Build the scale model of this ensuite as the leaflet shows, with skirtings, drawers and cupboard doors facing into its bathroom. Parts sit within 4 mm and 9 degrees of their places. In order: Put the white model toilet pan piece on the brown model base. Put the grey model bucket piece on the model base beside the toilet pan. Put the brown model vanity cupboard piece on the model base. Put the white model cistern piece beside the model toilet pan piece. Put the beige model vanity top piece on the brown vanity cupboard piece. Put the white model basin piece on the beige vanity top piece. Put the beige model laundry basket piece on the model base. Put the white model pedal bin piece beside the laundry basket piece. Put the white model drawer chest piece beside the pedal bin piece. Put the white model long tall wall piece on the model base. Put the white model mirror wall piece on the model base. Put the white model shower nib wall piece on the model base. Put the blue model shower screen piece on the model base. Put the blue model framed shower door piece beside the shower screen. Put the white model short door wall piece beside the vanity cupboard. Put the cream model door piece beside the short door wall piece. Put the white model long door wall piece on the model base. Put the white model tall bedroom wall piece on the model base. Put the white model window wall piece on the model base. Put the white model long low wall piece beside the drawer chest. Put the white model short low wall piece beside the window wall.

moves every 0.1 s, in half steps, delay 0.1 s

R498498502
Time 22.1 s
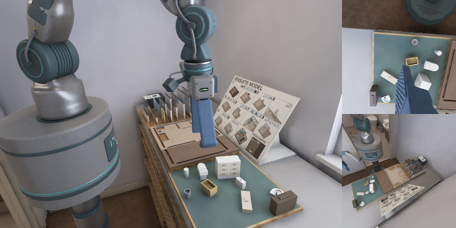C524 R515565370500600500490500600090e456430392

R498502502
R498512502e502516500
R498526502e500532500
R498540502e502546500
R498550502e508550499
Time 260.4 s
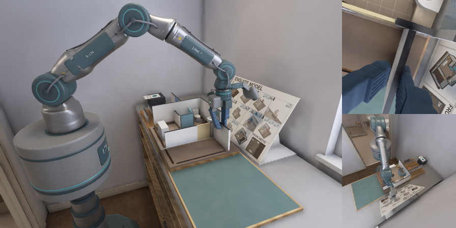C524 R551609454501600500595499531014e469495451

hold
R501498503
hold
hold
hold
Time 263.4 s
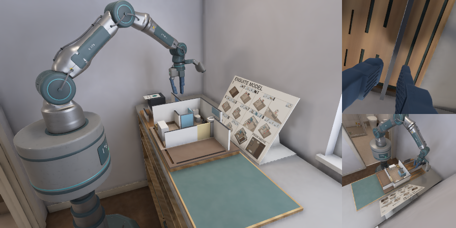C524 R508600555501600498595499531024e444487500

R484530530
R495518509
hold
hold
hold
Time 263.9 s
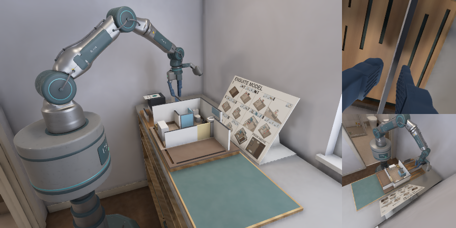C524 R505606561501600499595499531024e444492506

hold
hold
R499496496
hold
R499496496
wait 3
R494512498
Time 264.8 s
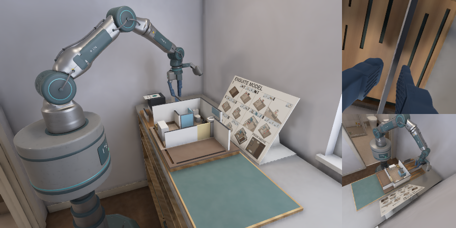C524 R505605561501600499595499531024e444492506

R492526498502502501500
R492538498
R495540496
R494534498
R496524499
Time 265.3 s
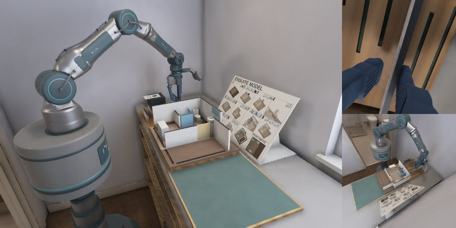C524 R504614561501600500595499530024e446495507

R497510497
hold
hold
R498496499500500500476
hold
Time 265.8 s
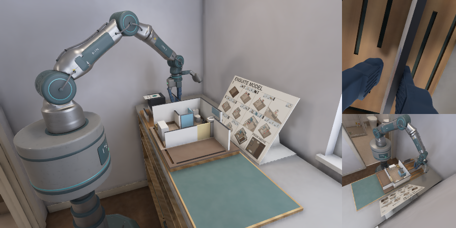C524 R504616561501600500595499530024e446496508

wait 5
R499496497
hold
hold
R499486497
R499474497
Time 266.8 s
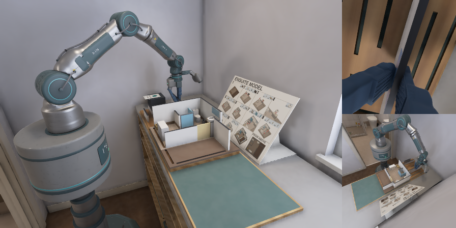C524 R504616561500600500595500530007e446497508

R499454497
R497440497
R498414493500498500500
R500392487500496500500
R501374477500492500500
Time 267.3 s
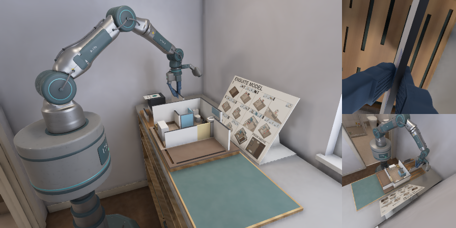C524 R504605560501600500595499531007e443490505

R501370466500490500500
R504378453500484500500
R508392439500480500500
R510416427499474502500
R512438415497472501500
